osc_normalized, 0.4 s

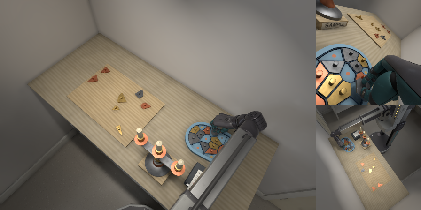R 775 153 63, 0 -1 -100, -31 95 -1, 6, tips 15 35 122, 24 54 121, 6 58 122, -8 30 72, -17 31 65. Base. Camera 303 96 971, 33 36 -87, 74 -67 1

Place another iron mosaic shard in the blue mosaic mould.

[-0.001, 0.005, -0.021, 0.011, -0.006, 0.014, 1.00, 0.000, 0.000, 0.000, 0.000, 0.000, 0.000, 0.000, 0.000, 0.000, 0.000, 0.000, 0.000, 0.000, 0.000, 0.000, 0.000, 0.000, 0.000]
